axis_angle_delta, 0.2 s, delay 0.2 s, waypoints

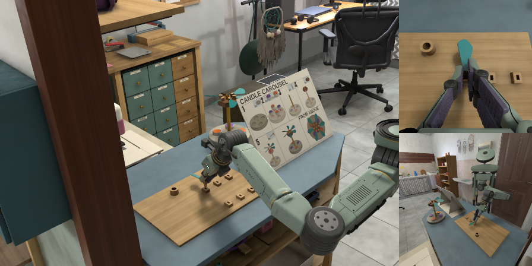R 814 19 70, 52 -33 -79, -54 -84 0, 7. Base. Camera 397 1174 883, 31 -83 -46, -95 -31 -7

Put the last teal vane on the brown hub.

position: 0.3 -0.8 4.3; rotation: 0.69 0.08 0.72 0.8; gripper: 0.0
base: 0.0 0.0 0.0
